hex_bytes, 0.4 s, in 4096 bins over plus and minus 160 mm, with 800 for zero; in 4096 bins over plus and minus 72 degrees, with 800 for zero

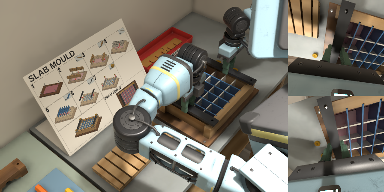R 293 879 1036, 0 100 0, -65 0 -76, 27. L 126 880 844, 0 100 -1, 65 0 76, 27. Base. Camera 971, -2 70 71, 100 2 0

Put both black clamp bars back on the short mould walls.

7FD7FE876800800800FFF7F67F8875800800800FF7800800800
